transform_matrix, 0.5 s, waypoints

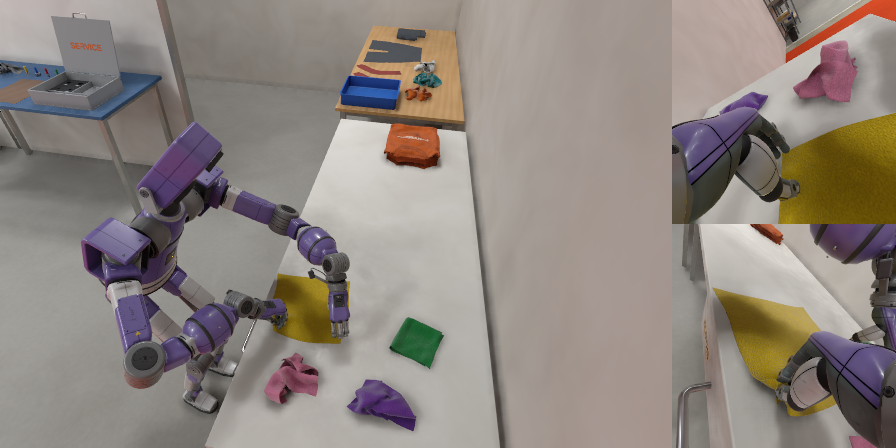R 450 -32 815, 2 3 -100, 58 81 4, 0, tips 15 44 122, 21 53 126, 4 52 125, -13 47 122. L 654 4 834, 1 -1 -100, -47 88 -2, 39, tips 15 -20 124, 21 -74 126, 4 -74 125, -12 -75 122. Base. Camera 897 -719 1956, -24 71 -66, 94 34 2
right matrix: -0.813 0.581 0.020 0.450 0.582 0.813 0.030 -0.032 0.001 0.036 -0.999 0.815; gripper: 0.000; thumb: 0.015 0.044 0.122; index: 0.021 0.053 0.126; middle: 0.004 0.052 0.125; ring: -0.013 0.047 0.122
left matrix: -0.881 -0.472 0.008 0.654 -0.472 0.881 -0.013 0.004 -0.001 -0.016 -1.000 0.834; gripper: 0.039; thumb: 0.015 -0.020 0.124; index: 0.021 -0.074 0.126; middle: 0.004 -0.074 0.125; ring: -0.012 -0.075 0.122
base: 0.000 0.000 0.000

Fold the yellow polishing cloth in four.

right matrix: -0.813 0.582 0.017 0.449 0.583 0.812 0.026 -0.033 0.002 0.031 -1.000 0.812; thumb: 0.019 0.072 0.107; index: 0.019 0.031 0.115; middle: 0.005 0.042 0.119
left matrix: -0.920 -0.392 0.008 0.655 -0.392 0.920 -0.016 0.004 -0.001 -0.017 -1.000 0.819; gripper: 0.040; thumb: 0.015 -0.019 0.124; index: 0.021 -0.075 0.125; ring: -0.012 -0.075 0.121
